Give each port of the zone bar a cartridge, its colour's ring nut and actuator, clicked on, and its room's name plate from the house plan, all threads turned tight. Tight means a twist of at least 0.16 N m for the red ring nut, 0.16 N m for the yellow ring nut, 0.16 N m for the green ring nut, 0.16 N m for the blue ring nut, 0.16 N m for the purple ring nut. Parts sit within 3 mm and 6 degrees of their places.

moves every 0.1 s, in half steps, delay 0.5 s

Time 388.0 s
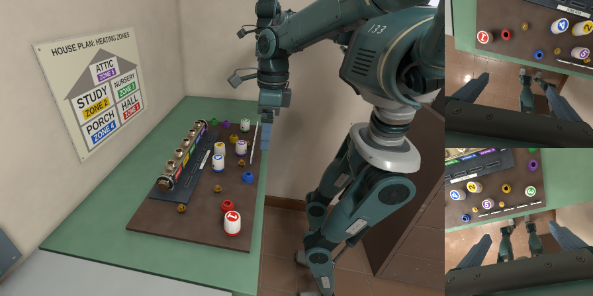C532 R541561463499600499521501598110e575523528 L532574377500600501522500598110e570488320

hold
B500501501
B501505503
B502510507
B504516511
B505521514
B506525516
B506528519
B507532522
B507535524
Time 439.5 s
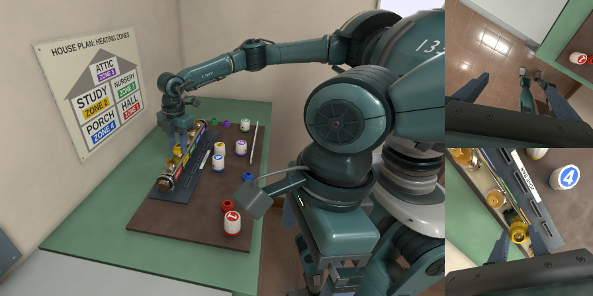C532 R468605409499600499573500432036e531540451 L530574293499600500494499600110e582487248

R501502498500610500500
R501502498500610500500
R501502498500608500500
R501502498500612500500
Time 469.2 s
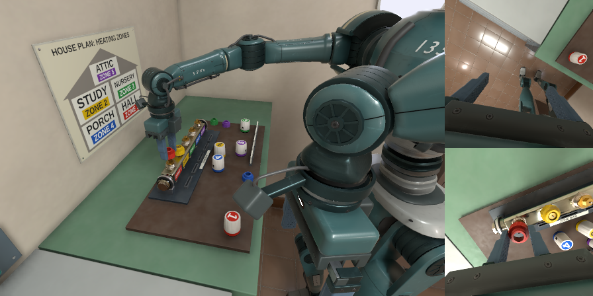C532 R465597392500600500536500593037e526535435 L530574293499600500494500600110e582488248

R500516500
R500512500500504500500
R498506499500520500500
R498504499500540500500
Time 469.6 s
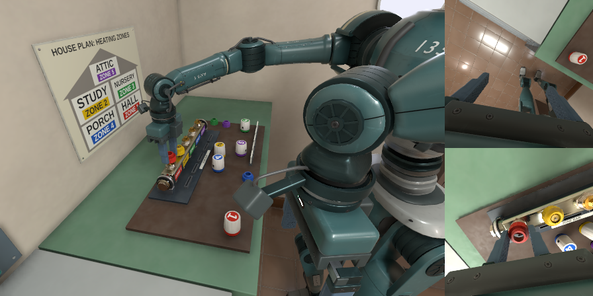C532 R465602392499600499536501593037e527538435 L530574293499600500494500600110e582488248

R498504499500572500500
R498504499500598500500
R500504500500610500500
R500504500498614499500
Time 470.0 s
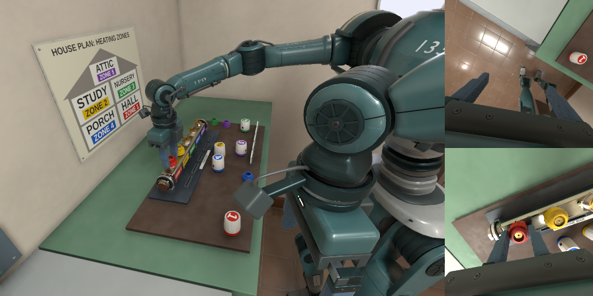C532 R465605392499600499538501592037e527539434 L530574293499600500494500600110e582488248

R500504500498614499500
R500504500500614500500
R500504500500612500500
R500504500500614500500
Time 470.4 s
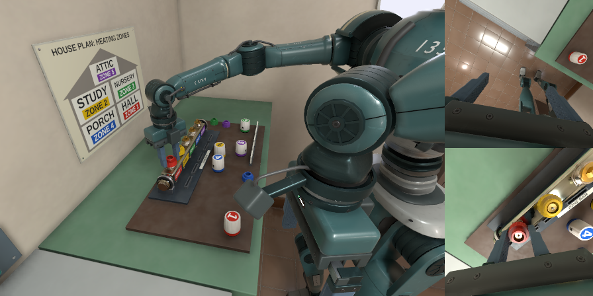C532 R465605392499600500581501559037e527539434 L530574293499600500494500600110e582488248

R500504500500614500500
R500504500500614500500
R501504498500616500500
R501502498500614500500
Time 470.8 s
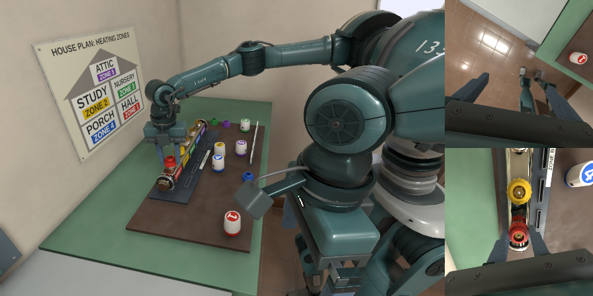C532 R465605392499600499598501483037e527539434 L530574293499600500494499600110e582488248

R501502498500614500500e500494500
R501502498500612500500
R501502498500612500500
R501502498500612500500
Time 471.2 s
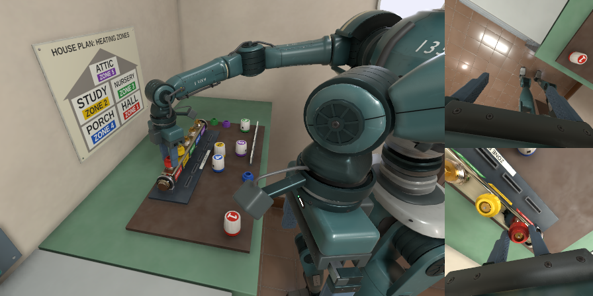C532 R465605392499600499555500417037e527539434 L530574293499600500494500600110e582488248

R501502498500612500500
R501502498500612500500
R501502498500614500500
R499502497500614500500
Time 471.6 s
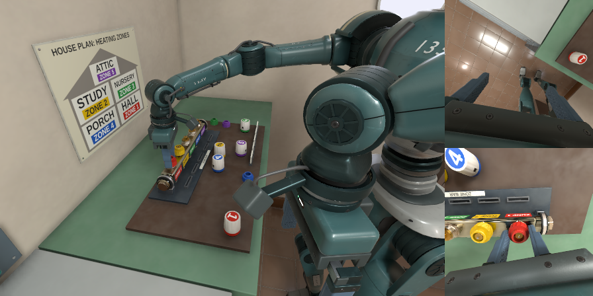C532 R465605392499600499477499403037e527539434 L530574293499600500494500600110e582488248

R499502497500612500500
R499500497500614500500
R499500497500612500500
R499500497500606500500
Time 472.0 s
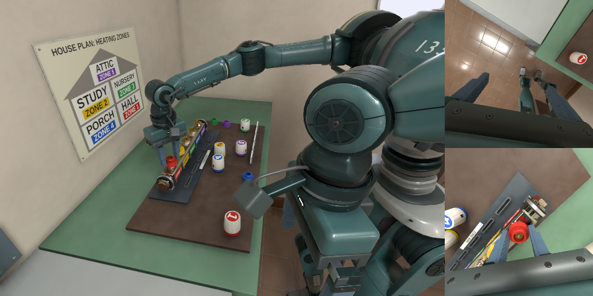C532 R465605392499600499414499449037e527539434 L530574293499600500494500600110e582488248

R499500497500568500500
R499500497500528500500
hold
hold
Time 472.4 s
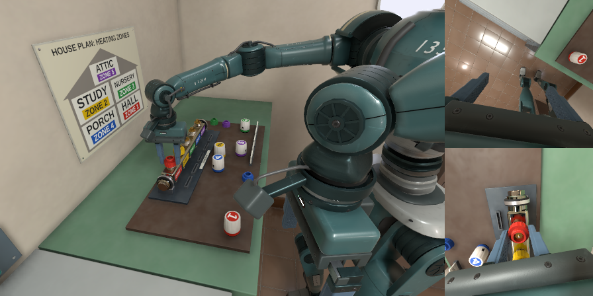C532 R465605392500600499404500527037e527539434 L530574293499600500494500600110e582488248

R499500497500500500510
R499500497500500500508
hold
hold
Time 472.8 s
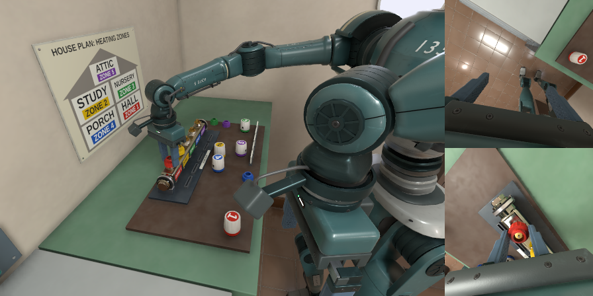C532 R465605392500600499422500562037e527539434 L530574293499600500494500600110e582488248

R499500502500492500500
R499500502500454500500
R500500500500412500500
R500500500500388500500
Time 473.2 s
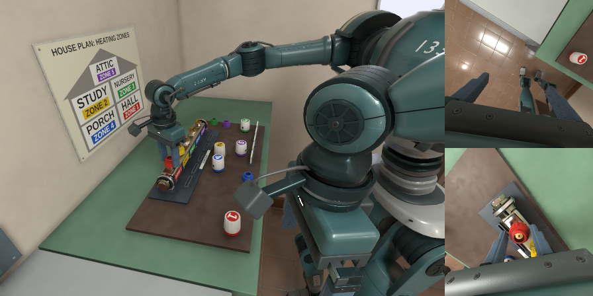C532 R465605392500600499422500563045e527539434 L530574293499600500494499600110e582488248

R500498500499386502500
R500500500500384500500
R500500500500384500500
R501500498500382500500
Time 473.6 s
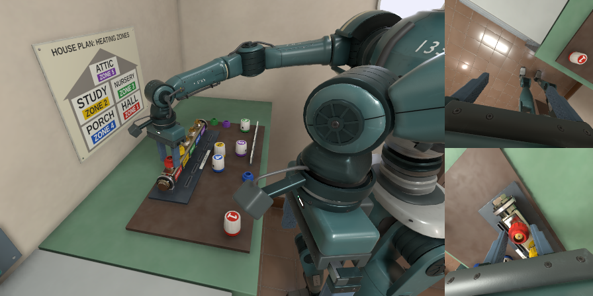C532 R465605392500600499410500544045e527539434 L530574293499600500494500600110e582488248

R500500500500382500500
R500500500500384500500
R500500500500386500500
R500500500500384500500
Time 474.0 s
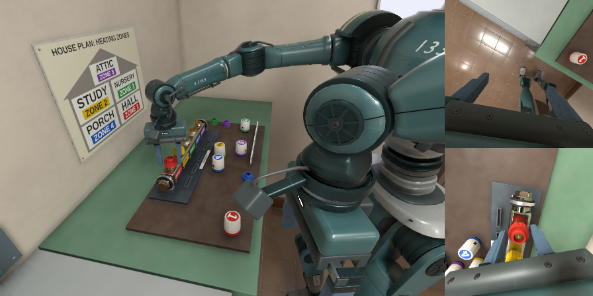C532 R465605392499600499407499464045e527539434 L530574293499600500494500600110e582488248

R500500500500386500500
R500500500500384500500
R500500500500384500500
R500500500500384500500
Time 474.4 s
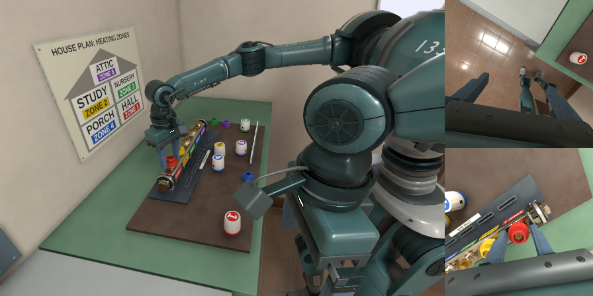C532 R465605392499600499465499406045e527539434 L530574293499600500494500600110e582488248

R500500500500386500500
R500500500500386500500
R499500502500384500500
R499500502500384500500
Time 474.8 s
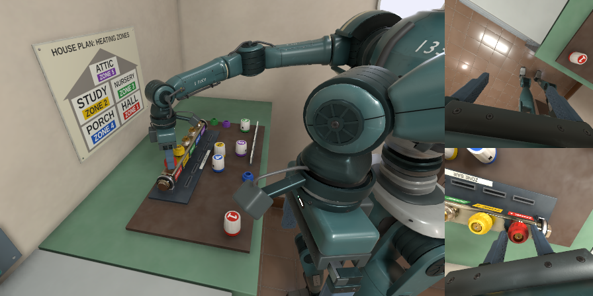C532 R465605392499600499545500411045e527539434 L530574293499600500494500600110e582488248

R500500500500382500500
R500500500500384500500
R500500500500384500500
R500500500500386500500
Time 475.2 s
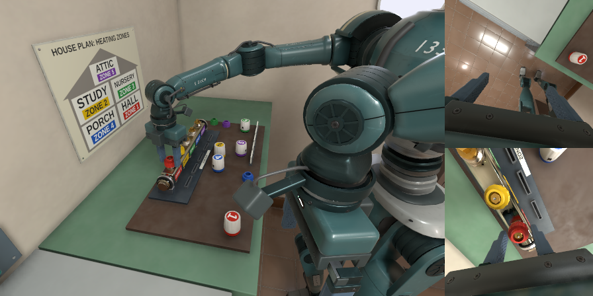C532 R465605392499600499596501473045e527539434 L530574293499600500494500600110e582488248

R500500500500382500500
R500500500500384500500
R500500500500386500500
R500500500500386500500
